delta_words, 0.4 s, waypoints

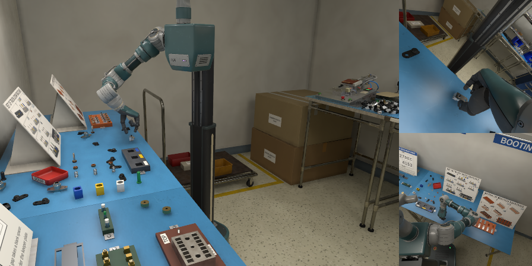R -333 436 1405, 0 100 0, 83 0 56, 17, tips 14 25 125, 15 69 125, 7 43 74, -10 41 65, -21 39 59. Base. Camera 1389, 0 30 95, 100 -1 0

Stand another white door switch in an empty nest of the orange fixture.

R right 3 down 27 ccw 2 open 1t500500500i500500500m500500500r500500500l500500499 B500500500
